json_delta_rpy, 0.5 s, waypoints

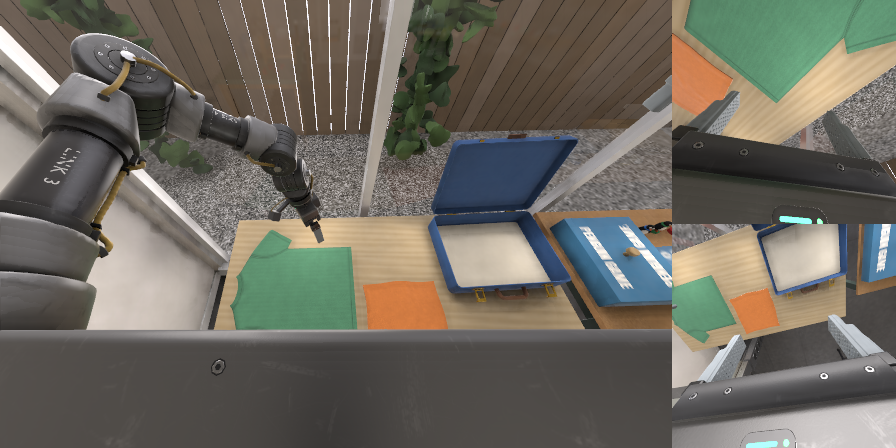R 410 -483 678, 0 0 -100, 0 -100 0, 110. L 487 76 241, -7 -15 -99, 86 48 -13, 110. Base. Head 0 58. Camera 120 0 839, 53 0 -85, 0 -100 0

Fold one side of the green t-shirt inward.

{"right": {"position": {"x": -0.5, "y": -0.4, "z": 0.0}}, "left": {"position": {"x": -109.7, "y": 54.1, "z": -112.8}, "rotation": {"roll": 6.5, "pitch": 4.9, "yaw": 52.2}}, "base": {"forward": -0.1, "left": 0.0, "turn_left": 0.0}}
